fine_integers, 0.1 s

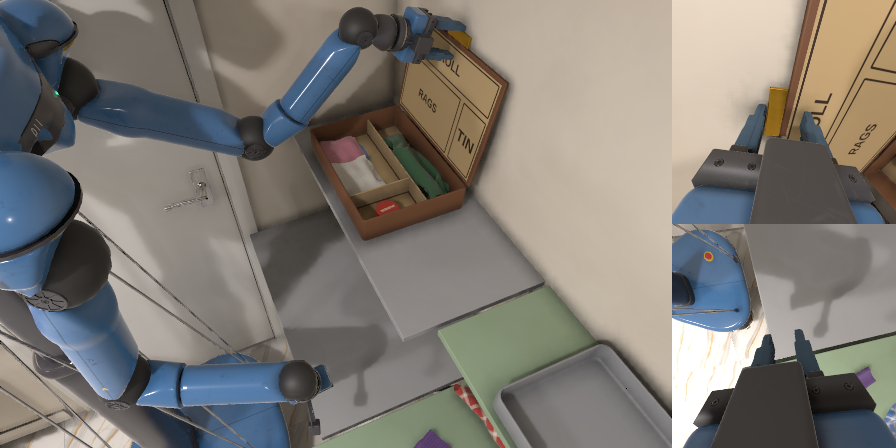R 355 -236 122, 17 27 -95, 98 0 18, 31. L 838 116 703, 95 -1 -32, -32 0 -95, 51. Base. Camera 303 -669 1196, 20 63 -75, 93 -36 -5
35508,-23579,12154,-21175,-21716,-4893,3077,83834,11639,70313,-14455,14522,-10384,5088,0,0,0

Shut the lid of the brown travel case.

35508,-23578,12153,-21176,-21716,-4893,3077,83790,11636,70057,-14462,14532,-10380,5087,-5,-6,0
